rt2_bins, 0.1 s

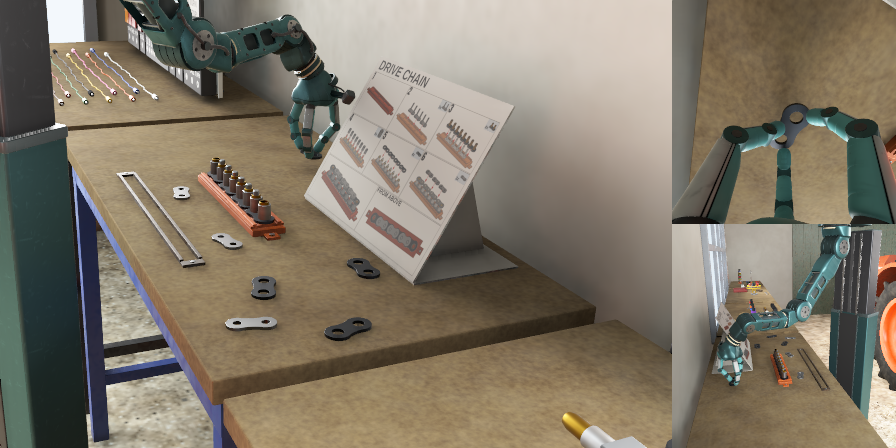R 614 -99 50, 0 0 -100, -75 67 0, 39, tips 0 -8 151, 33 19 152, -32 19 152. Base. Camera -903 -1024 551, 81 46 -35, 51 -86 4

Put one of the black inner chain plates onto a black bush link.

0 121 130 132 129 128 129 212 128 128 128 128 128 128 128 128 128 128 128 128
